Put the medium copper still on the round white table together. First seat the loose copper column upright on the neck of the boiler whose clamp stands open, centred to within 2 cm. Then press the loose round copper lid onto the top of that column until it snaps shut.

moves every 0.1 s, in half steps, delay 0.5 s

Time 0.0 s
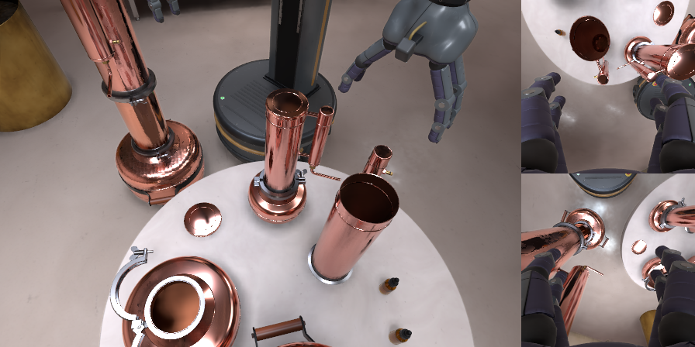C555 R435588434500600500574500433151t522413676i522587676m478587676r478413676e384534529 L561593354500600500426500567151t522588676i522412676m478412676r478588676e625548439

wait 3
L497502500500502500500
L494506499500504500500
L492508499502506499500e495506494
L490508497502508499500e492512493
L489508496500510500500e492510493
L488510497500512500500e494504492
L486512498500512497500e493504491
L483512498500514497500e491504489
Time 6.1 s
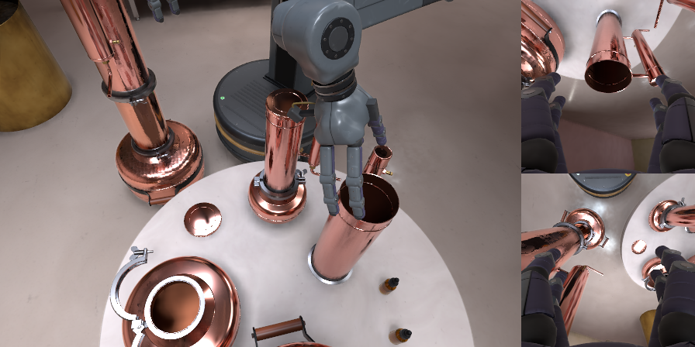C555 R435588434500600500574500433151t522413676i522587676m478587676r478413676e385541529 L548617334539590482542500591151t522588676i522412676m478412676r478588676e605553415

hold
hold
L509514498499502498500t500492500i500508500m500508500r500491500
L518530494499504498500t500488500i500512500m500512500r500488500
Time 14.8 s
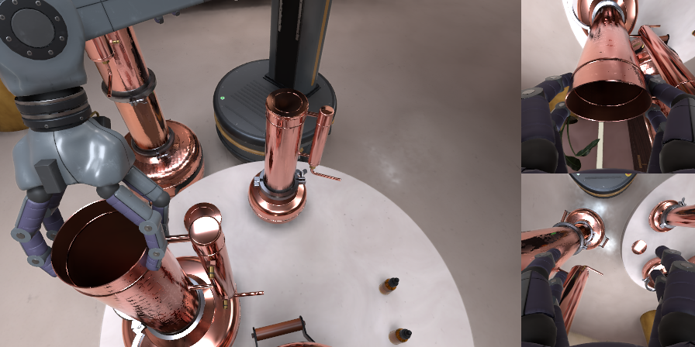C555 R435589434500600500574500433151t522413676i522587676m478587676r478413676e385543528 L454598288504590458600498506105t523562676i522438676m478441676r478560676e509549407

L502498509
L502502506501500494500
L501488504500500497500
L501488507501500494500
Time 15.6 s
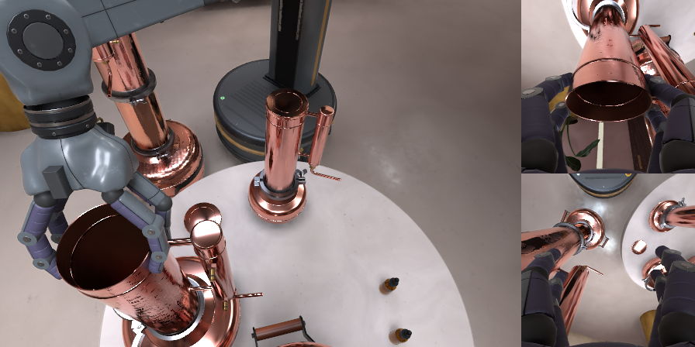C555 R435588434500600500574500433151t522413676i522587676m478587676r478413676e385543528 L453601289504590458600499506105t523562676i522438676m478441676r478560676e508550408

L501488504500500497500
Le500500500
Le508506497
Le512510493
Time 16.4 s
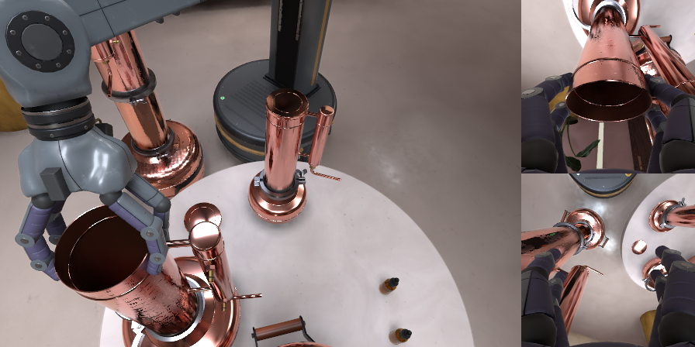C555 R435589434500600500574500433151t522413676i522587676m478587676r478413676e385543528 L453601288504591458600499506105t523562676i522438676m478441676r478560676e506548409

Lt500502500i500498500m500498500r500502500
Lt500503500i500498500m500498500r500503500
Lt500504500i500497500m500497500r500503500
Lt500509500i500490500m500490500r500510500
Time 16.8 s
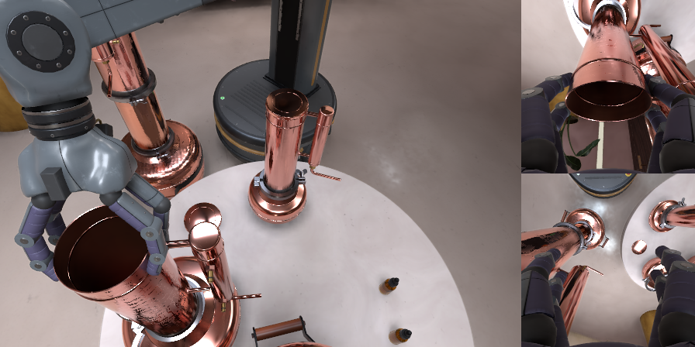C555 R435588434500600500574500433151t522413676i522587676m478587676r478413676e385543528 L453601288503590457600499506105t523563676i522438676m478441676r478561676e507549409

Lt499506500i500490500m500489500r500508500
Li500495500m500493500r500505500
Lt499500500i500501500m500499500
Lt500499500i500503500
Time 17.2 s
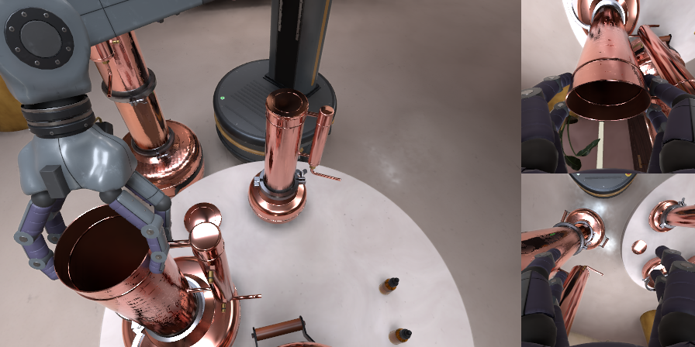C555 R435588434500600500574500433151t522413676i522587676m478587676r478413676e385543528 L453600288504590457600499506112t523566676i522435676m478437676r478564676e507549408

hold
hold
L499488511502500499500r500500499e518514494
L499472518e536526485
L505462519e538524483
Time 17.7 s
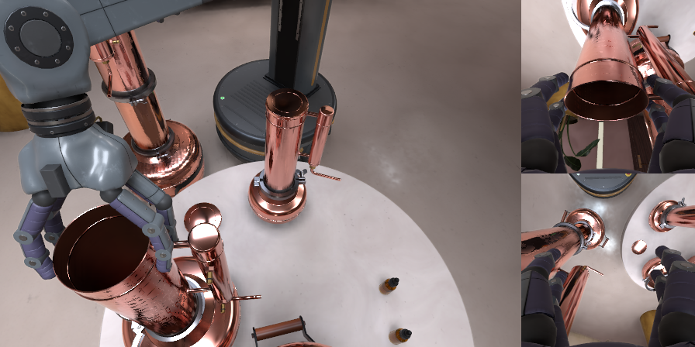C555 R435588434500600500574500433151t522413676i522587676m478587676r478413676e385543528 L454600288504590457600498506126t522572676i522427676m478427676r478572677e507549409

L503454520498500501500t500505500i500495500m500496500r500505500
L498446527494500502500t500508500i500492500m500493500r500508500
L498444534491502502500
L501454547491506502500e553542487
L507468558493512501500e559552492
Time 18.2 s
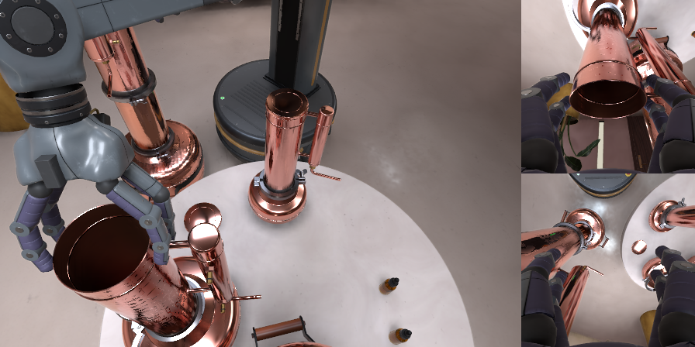C555 R435588434500600500574500433151t522413676i522587676m478587676r478413676e385544528 L453598291505591458600498506124t522572676i522428676m478428676r478571676e511552407

L508486569496520501500e558566500
L513498579497526500500e556578510
L516506586497530500500e561574514
L517514593497534500500
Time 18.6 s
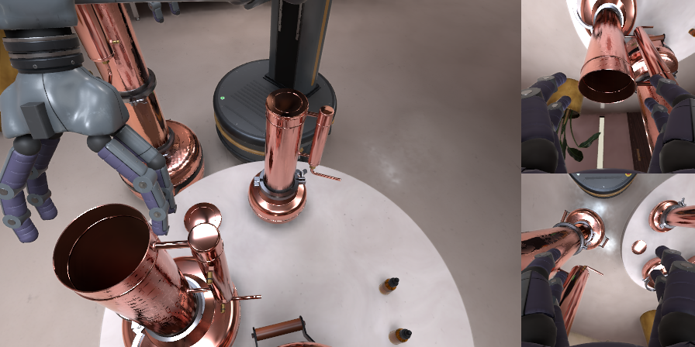C555 R435588434500600500574500433151t522413676i522587676m478587676r478413676e385543528 L453586296503589454600499506138t522579676i522421676m478422676r478578676e522558403

L517526593497536500500
L516546589497534500500
L511566580494526502500
L508584572489514506500
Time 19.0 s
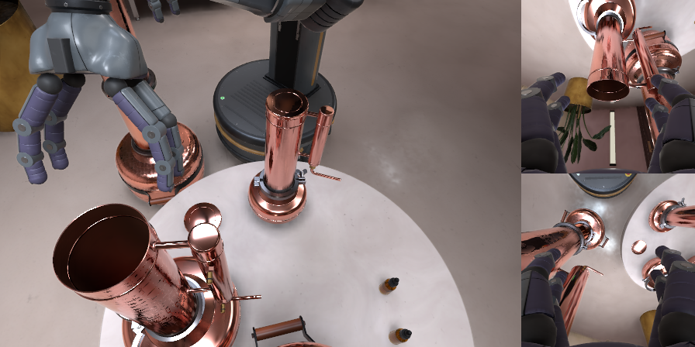C555 R435588434500600500574500433151t522413676i522587676m478587676r478413676e385543528 L455582311495586449600500491140t522580676i522420676m478421676r478579676e535573403

L507594565488504507500
L507598555485500507500
L507602548483500508500
L506606544483502508500
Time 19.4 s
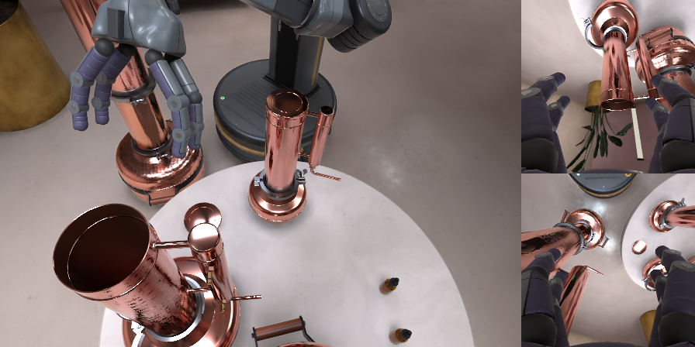C555 R435588434500600500574500433151t522413676i522587676m478587676r478413676e385543528 L458587332482583448594500466140t522580676i522420676m478421676r478579676e554586407

L506604541483502508500
L506606541483502508500
L508604539483500508500
L508604539482500506500
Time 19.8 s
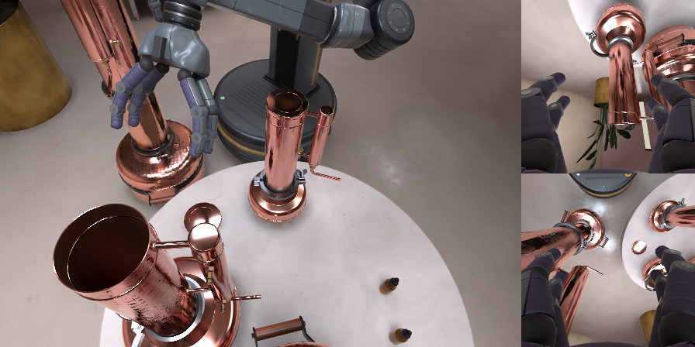C555 R435588434500600500574500433151t522413676i522587676m478587676r478413676e385543528 L459606346475576441592500461140t522580676i522420676m478421676r478579676e571596416

L506604541482502506500
L505606539482502509500
L504606535482500509500
L503606530483500508500
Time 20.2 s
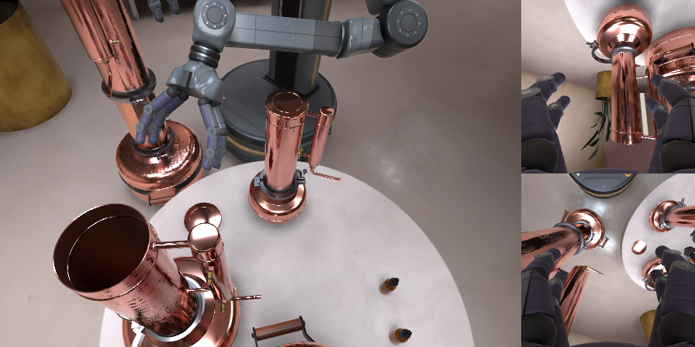C555 R435588434500600500574500433151t522413676i522587676m478587676r478413676e385543528 L461629355470566432592500460140t522580676i522420676m478421676r478579676e583602426

L498606527486500505500
L496608524492494503500e464536533
L495608519498488501500e452536529
L491606512500486500500e442536530
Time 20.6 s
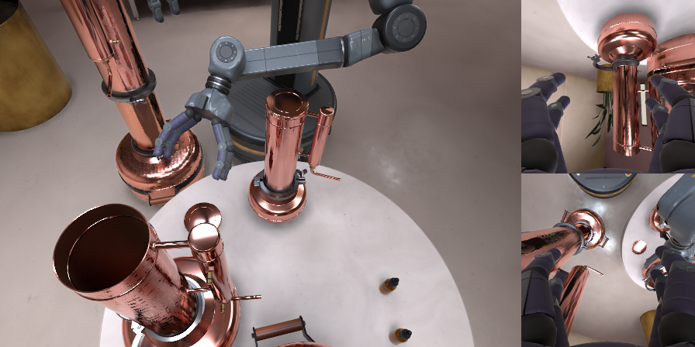C555 R435588434500600500574500433151t522413676i522587676m478587676r478413676e385543528 L462652363466555424591500459140t522580676i522420676m478421676r478579676e588608437

L489602509500488500500e437532526
L489596509500490500500
L491580505500490500500
L494560505502492499500
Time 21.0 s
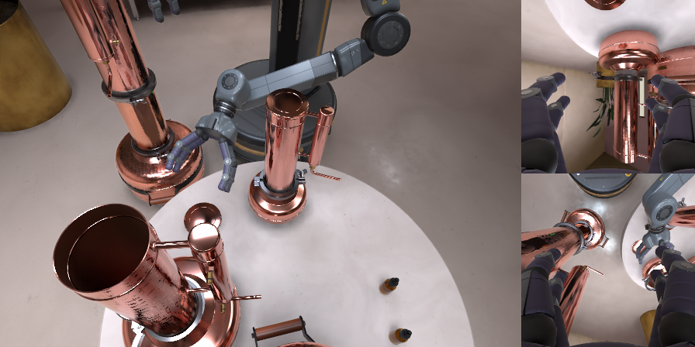C555 R435588434500600500574500433151t522413676i522587676m478587676r478413676e385543528 L461676369466546418592500462140t522580676i522420676m478421676r478579676e584616446

L497536502
L500514500
hold
hold
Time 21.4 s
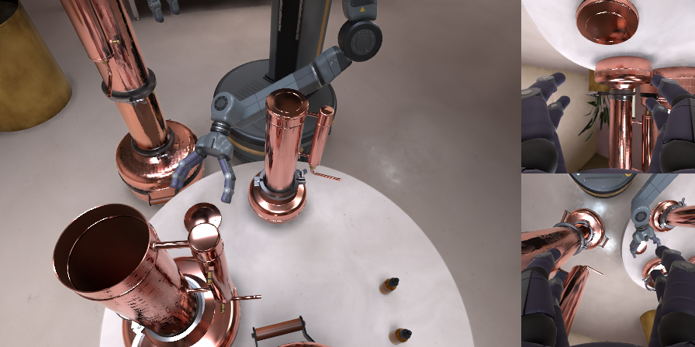C555 R435588434500600500574500433151t522413676i522587676m478587676r478413676e385543528 L459699371474545415596500471140t522580676i522420676m478421676r478579676e570624452

L496512488i500501500
L493526475500498500500
L490540465
L489550463501500502500
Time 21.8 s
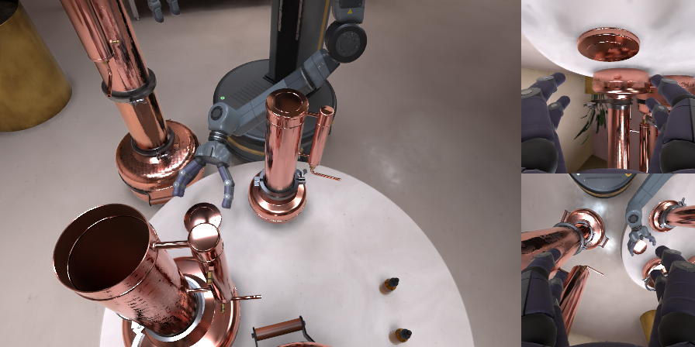C555 R435588434500600500574500433151t522413676i522587676m478587676r478413676e385543528 L458708372478546414597499475140t522580676i522420676m478421676r478579676e562626454

L492546473
L496536488
L499526498
L500518500
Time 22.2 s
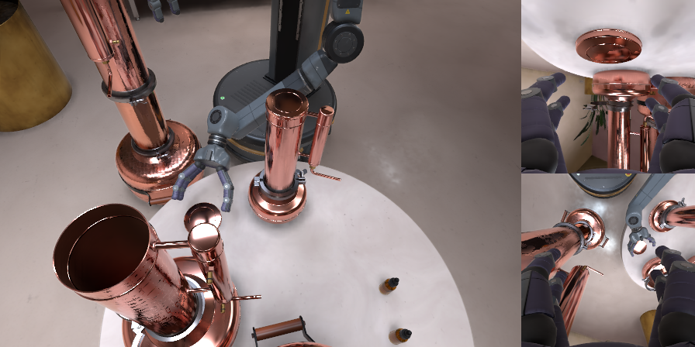C555 R435588434500600500574500433151t522413676i522587676m478587676r478413676e385543528 L458711369478546414597499475139t522580676i522421676m478421676r478579676e559626453

L500512500
L500510500
Lt500499500
Lt501498500i500499500
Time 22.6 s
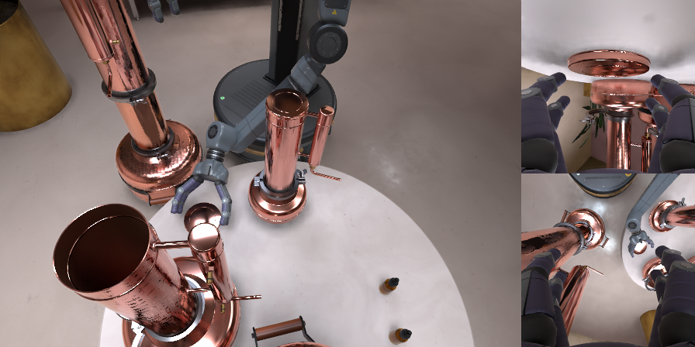C555 R435588434500600500574500433151t522413676i522587676m478587676r478413676e385543528 L456721363478545414597500475139t522580676i522421676m478421676r478579676e548625451

hold
hold
L501510502t501494501i500504500m500504500r500495500
Lt501487501i500512500m500512500r500487500
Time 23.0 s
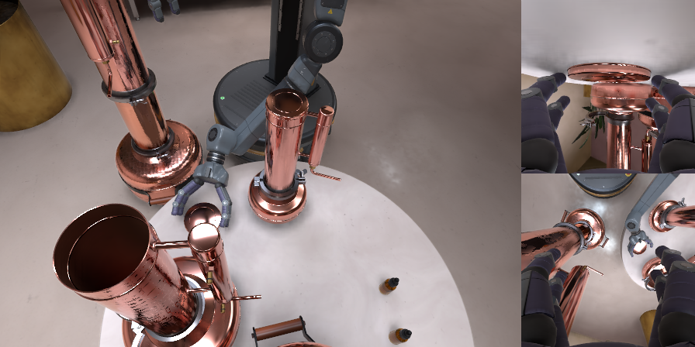C555 R435588434500600500574500433151t522413676i522587676m478587676r478413676e385543528 L456723363478545414597501475140t522580676i522422676m478421676r478579676e546625451

hold
Lt501488501i500514501m500511500r500488500
Lt501491500i500515501m500511500r500487500
Lt501492500i500515501m500512500r500487500
Lt501491500i500515501m500512500r500488500
